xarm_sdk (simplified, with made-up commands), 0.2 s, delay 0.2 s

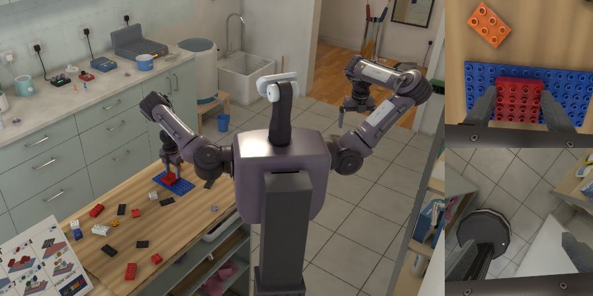R 420 -381 335, 0 0 -100, 0 -100 0, 110. L 516 392 51, 1 0 -100, -69 -72 -1, 57. Base. Camera -1078 221 1270, 82 -3 -56, -5 -100 -2
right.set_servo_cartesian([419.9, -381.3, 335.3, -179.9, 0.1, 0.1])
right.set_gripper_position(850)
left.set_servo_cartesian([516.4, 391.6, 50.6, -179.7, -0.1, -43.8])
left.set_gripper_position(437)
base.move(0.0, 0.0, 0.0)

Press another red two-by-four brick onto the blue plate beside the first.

right.set_servo_cartesian([420.9, -381.4, 334.8, -180.0, 0.1, 0.1])
left.set_servo_cartesian([514.9, 391.3, 33.9, -179.9, 0.0, -43.8])
left.set_gripper_position(362)
base.move(-0.1, -0.1, 0.0)
